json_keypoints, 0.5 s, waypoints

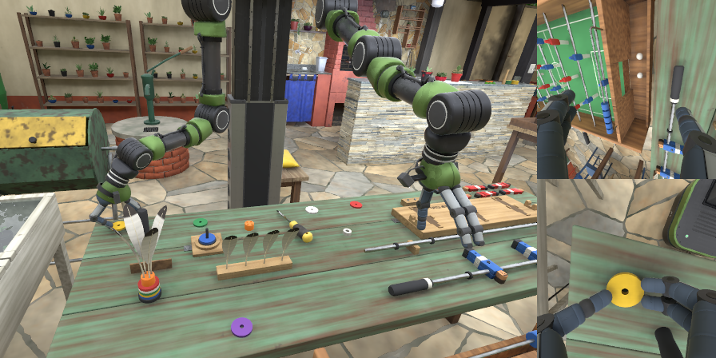R 338 -518 13, 0 -1 -100, -37 93 -1, 32, tips 0 -25 129, 12 25 130, -12 24 130. L 803 189 237, 41 10 -91, -91 13 -40, 126, tips 0 75 145, 12 -74 147, -12 -74 147. Base. Camera 1215 -296 571, -87 24 -42, 24 97 6
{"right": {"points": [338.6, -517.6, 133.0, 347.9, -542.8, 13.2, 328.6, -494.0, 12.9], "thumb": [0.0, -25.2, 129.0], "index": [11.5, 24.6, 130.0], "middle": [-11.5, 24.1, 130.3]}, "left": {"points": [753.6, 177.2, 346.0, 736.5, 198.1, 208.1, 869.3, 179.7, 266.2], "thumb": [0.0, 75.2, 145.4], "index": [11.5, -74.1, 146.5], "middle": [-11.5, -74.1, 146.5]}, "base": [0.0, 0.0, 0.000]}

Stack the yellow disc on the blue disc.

{"right": {"points": [321.1, -465.7, 213.8, 327.7, -483.9, 93.9, 313.9, -449.1, 93.7], "thumb": [0.0, -19.6, 127.0], "index": [11.5, 20.2, 129.1], "middle": [-11.5, 20.7, 129.3]}, "left": {"points": [753.4, 177.4, 346.0, 736.3, 198.2, 208.1, 869.1, 179.8, 266.2]}, "base": [0.1, 0.1, 0.000]}
